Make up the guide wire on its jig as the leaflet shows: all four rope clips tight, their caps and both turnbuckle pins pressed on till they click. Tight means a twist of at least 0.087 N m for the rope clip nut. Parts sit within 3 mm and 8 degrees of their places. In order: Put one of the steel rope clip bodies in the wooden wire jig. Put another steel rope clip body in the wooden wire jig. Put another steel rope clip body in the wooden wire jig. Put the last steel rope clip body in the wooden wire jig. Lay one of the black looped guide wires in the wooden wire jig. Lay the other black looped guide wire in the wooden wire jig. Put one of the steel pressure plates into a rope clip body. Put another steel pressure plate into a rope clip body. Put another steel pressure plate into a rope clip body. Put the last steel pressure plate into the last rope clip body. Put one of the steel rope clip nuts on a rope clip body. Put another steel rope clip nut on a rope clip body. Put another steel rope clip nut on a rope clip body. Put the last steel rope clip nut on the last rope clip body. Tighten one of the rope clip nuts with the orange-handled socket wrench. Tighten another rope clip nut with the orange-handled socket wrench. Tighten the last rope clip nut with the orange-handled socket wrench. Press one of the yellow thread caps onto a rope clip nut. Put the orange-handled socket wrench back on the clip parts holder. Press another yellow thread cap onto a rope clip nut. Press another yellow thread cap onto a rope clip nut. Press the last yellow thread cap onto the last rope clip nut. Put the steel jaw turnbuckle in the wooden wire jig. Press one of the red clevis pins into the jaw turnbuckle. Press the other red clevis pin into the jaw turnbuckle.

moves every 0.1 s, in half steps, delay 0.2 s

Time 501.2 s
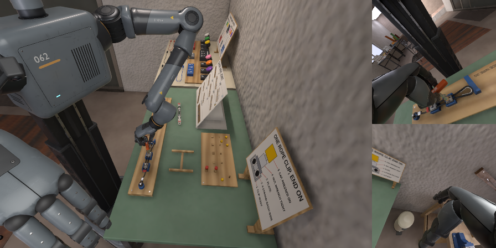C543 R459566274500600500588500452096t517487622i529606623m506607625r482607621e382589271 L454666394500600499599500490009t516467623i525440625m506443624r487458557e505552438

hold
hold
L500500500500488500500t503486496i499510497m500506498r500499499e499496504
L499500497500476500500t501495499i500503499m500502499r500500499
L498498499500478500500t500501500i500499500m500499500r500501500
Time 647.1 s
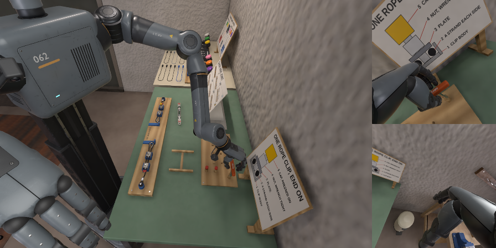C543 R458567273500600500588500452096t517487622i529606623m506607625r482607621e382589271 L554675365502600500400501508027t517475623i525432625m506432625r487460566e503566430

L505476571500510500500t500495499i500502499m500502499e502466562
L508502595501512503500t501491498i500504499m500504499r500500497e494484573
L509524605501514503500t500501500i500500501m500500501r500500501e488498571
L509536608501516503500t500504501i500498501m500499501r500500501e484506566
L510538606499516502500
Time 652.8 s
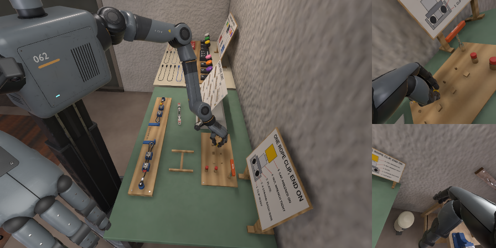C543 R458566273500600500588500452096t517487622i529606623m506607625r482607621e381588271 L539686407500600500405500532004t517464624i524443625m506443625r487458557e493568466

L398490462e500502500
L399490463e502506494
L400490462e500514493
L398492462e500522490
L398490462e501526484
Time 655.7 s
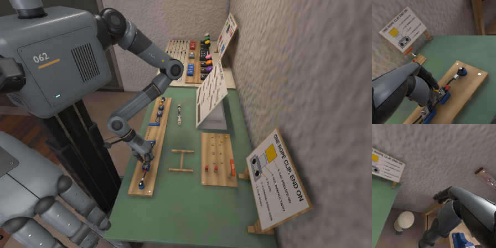C543 R458566273500600500588500452096t517487622i529606623m506607625r482607621e382589271 L453680376500600500405500532004t517464624i524444625m506443625r486458557e484600447

L500504500
hold
L500502500
L500502500
L500502500
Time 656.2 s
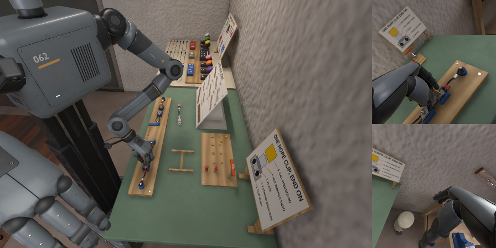C543 R458566273500600500588500452096t517487622i529606623m506607625r482607621e382589271 L453681376500600500405500532004t517464624i524444625m506443625r486458557e484600447

L500504500
L500508500
hold
L499504502
hold
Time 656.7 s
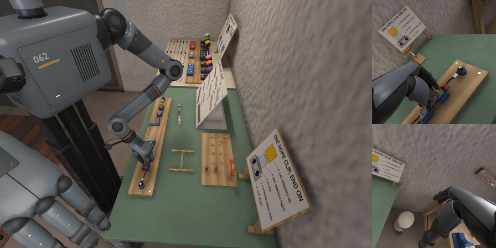C543 R458566273500600500588500452096t517487622i529606623m506607625r482607621e382589271 L453682376500600500405500532004t517464624i524444625m506443625r486458557e484600447

hold
Lt501491497m500505497
L500500500t501490497m500506497
Lt501487496i500506498m500507497
L500504500t501485495i499507497m500508496
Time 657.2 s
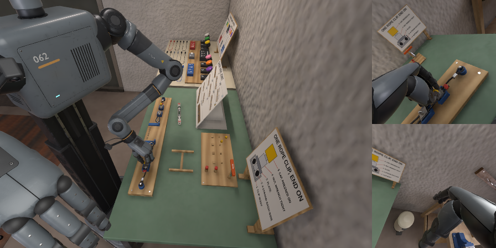C543 R458567273500600500588500452096t517487622i529606623m506607625r482607621e382589271 L453682376500600500405500532004t517464623i524443625m506444625r486458557e484600447

L500508500t501488496i500506498m500507497
L500510500t501487496
L499510502t501485495i500506498m500508497e502500494
L499510502t501483494i499508497m500509496
hold
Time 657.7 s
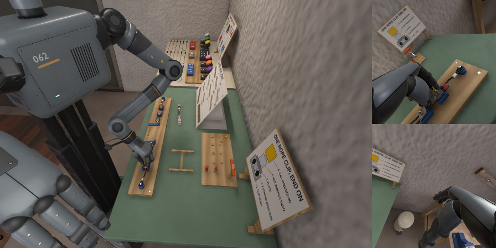C543 R458566274500600500588500452096t517487622i529606623m506607625r482607621e382589271 L453683376500600500405500532003t517463623i524444624m506444624r486458557e484600446

hold
L500500500500500500500
hold
hold
hold
L500500500
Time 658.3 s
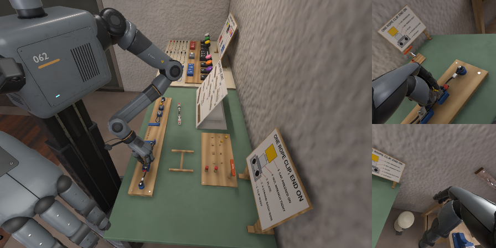C543 R458567273500600500588500452096t517487622i529606623m506607625r482607621e382589271 L453683376500600500405500532003t517463623i524444624m506444624r486458557e484600446

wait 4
Lt501492498i500504499m500504498
Lt500501500i500499500m500500501
Lm500499500
Lt500501500i500498500m500498500
Lt500502500i500498500m500498500
Lt500503500i500497500m500496500
Lt500509500i501491500m500491500r500501504
Lt500507500i501493500r500501505
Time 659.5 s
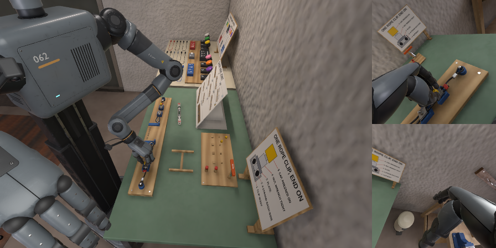C543 R458566273500600500588500452096t517487622i529606623m506607625r482607621e382589271 L453683376500600500405500532010t517467624i525441624m506441625r486458557e484600446

Lt500504500m500495500r500501505
Lr500501505
Lr500501505
hold
hold
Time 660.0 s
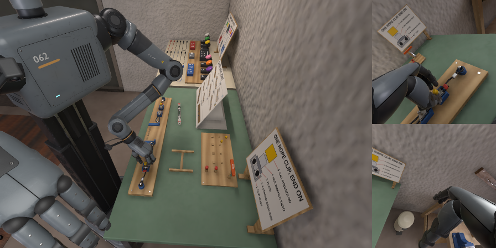C543 R458566273500600500588500452096t517487622i529606623m506607625r482607621e382589271 L453683376500600500405500532023t517473624i525434624m506433625r487460564e484600446

L503486502t500501500i500499500r500500501
L510470507
L537468520
L567476533e531442543
L586488541e532430548
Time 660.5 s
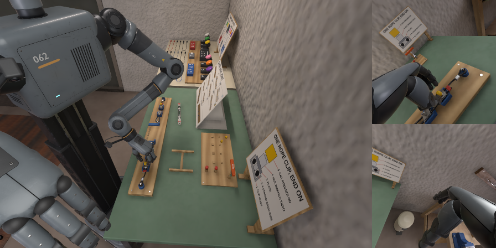C543 R458566273500600500588500452096t517487622i529606623m506607625r482607621e382589271 L454679377500600500405500532024t517474624i525433624m506433625r487460566e485599447

L592498546e523428552
L596504548e513432552
L596506548e507438546
L596508548e504444541
L594508547e500448536
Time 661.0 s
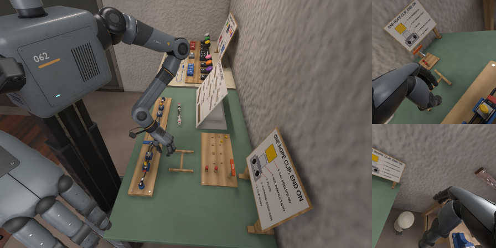C543 R459566273500600500588500452096t517487622i529606623m506607625r482607621e381588271 L478677388500600500405500532024t517474624i525433624m506433625r487460566e491581460

L597506546e498452532
L597506546e496458527
L596506548e495466521
L596508548e496472517
L596508548500500500500
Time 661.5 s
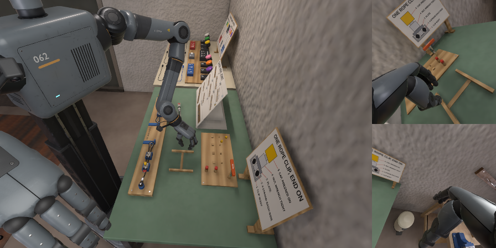C543 R458566273500600500588500452096t517487622i529606623m506607625r482607621e382589271 L507680402500600500405500532024t517474624i525433624m506433625r487460566e491566471

L596506548
L597506546
L594506547
L591506544500500500500e503500495
L583508542e507506490
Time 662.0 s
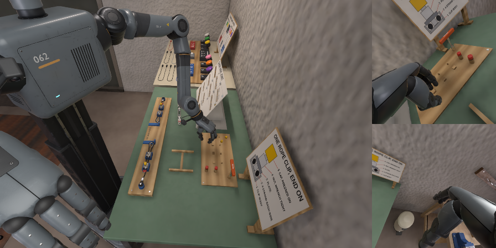C543 R458566273500600500588500452096t517487622i529606623m506607625r482607621e382589271 L533682414500600500405500532024t517474624i525433624m506433625r487460566e490563473

L571508534
L557508529
L541510521
L527510514
L513508506
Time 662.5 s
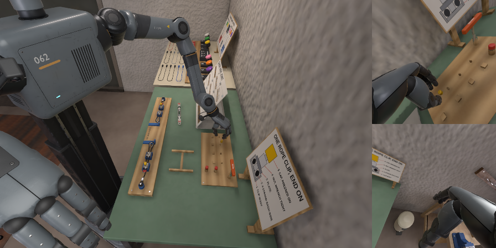C543 R459566273500600500588500452096t517487622i529606623m506607625r482607621e382589271 L551684423499600500405499533024t517474624i525433624m506433625r487460566e491566471

hold
hold
hold
hold
L497506498
L496514492
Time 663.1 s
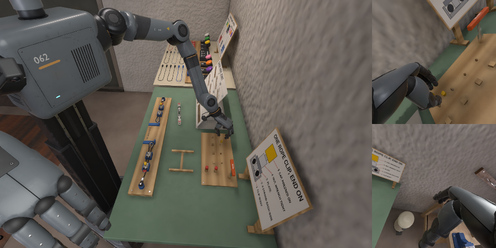C543 R458566273500600500588500452096t517487622i529606623m506607625r482607621e382589271 L553685423500600500405500533024t517474624i525433624m506433625r487460566e491568471

L495518489
L497518491
L497522493
L498524499
L499522502
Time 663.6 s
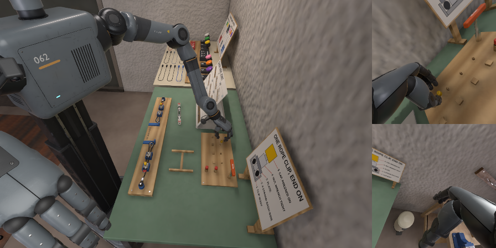C543 R458566273500600500588500452096t517487622i529606623m506607625r482607621e382589271 L552690421500600500405500533024t517474624i525433624m506433625r487460566e491572469

L499516502
hold
hold
L500500500
hold
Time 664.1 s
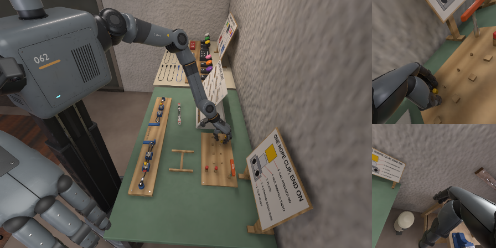C543 R458566273500600500588500452096t517487622i529606623m506607625r482607621e382589271 L551694422500600500405500533024t517474624i525433624m506433625r487460566e490576468

Lt500497500i500502500m500503500
Lt500494500i500504500m500505500
Li500504500m500505500
Lt500495500i500505500m500506500
Lt500495500i500505500m500506500
Lt500495500i500505500m500506500
Lt500495500i500505500m500506500
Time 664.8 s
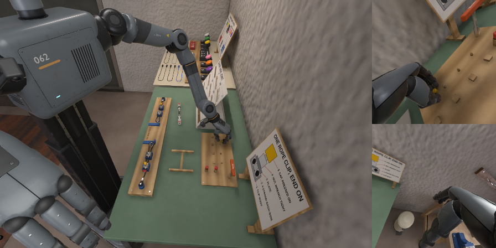C543 R458566273500600500588500452096t517487622i529606623m506607625r482607621e382589271 L551694422500600500405500533012t517467624i525438625m506440625r487460566e490576468

Lt500500499i500505500m500501500
Lt500498499i500501500m500502499
Lt500493498i500502499m500504498r500500499
Lt501488497i500503498m500505497r500500497
Lt501490498m500505498
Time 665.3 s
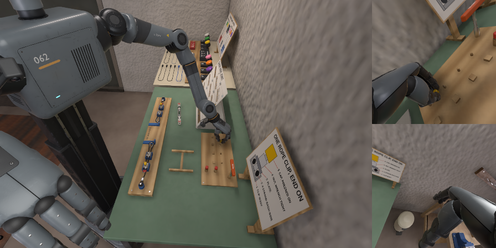C543 R458566273500600500588500452096t517487622i529606623m506607625r482607621e382589271 L551694422500600500405500533007t517466624i524443625m506444625r487460566e490576468

Lr500500497
Lr500500497
Lr500500497
hold
Lr500500497
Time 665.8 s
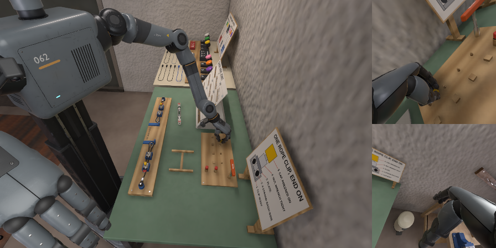C543 R458566273500600500588500452096t517487622i529606623m506607625r482607621e382589271 L551694422500600500405500533004t517464624i524442624m506444625r487460562e490576468

L500498500
L498488499
L492478497r500499498
L472474491
L450476485e506464509
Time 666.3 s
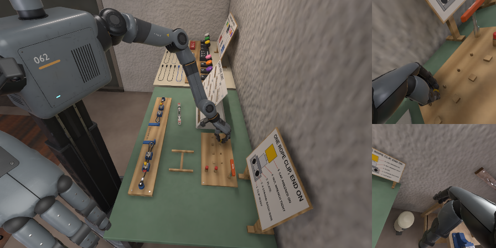C543 R458566273500600500588500452096t517487622i529606623m506607625r482607621e382589271 L551692422500600500405500533004t517464624i524442624m506444625r487460559e490574469

L426480477t500491497r500499499
L413484472t501490497i500504499m500506497
L401488472i500505499r500499499
L398488469t501489496i500506498
L395490470e496496507
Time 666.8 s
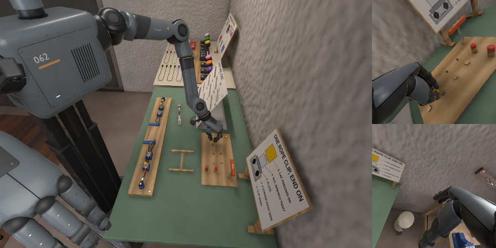C543 R458567273500600500588500452096t517487622i529606623m506607625r482607621e382589271 L536687417500600500405500532004t517463624i524442624m506444625r487458557e490567472

L396490468
L397488467m500506497
L396488468
L396488468e500520493
L396490468
